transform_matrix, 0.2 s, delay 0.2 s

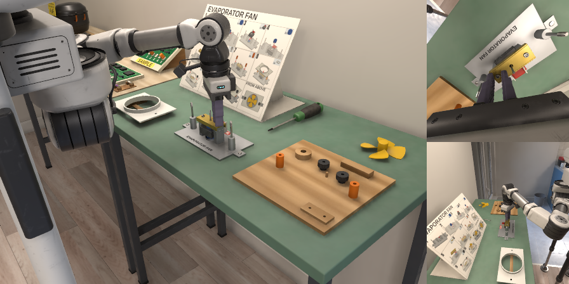R 589 80 62, 0 0 -100, 40 92 0, 15. Base. Camera 96 -648 483, 48 73 -48, 82 -57 -6
matrix: -0.916 0.401 -0.003 0.589 0.401 0.916 -0.003 0.080 0.002 -0.004 -1.000 0.062; gripper: 0.015
base: 0.000 0.000 0.000

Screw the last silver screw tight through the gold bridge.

matrix: -0.894 -0.448 0.000 0.589 -0.448 0.894 -0.003 0.080 0.001 -0.002 -1.000 0.062
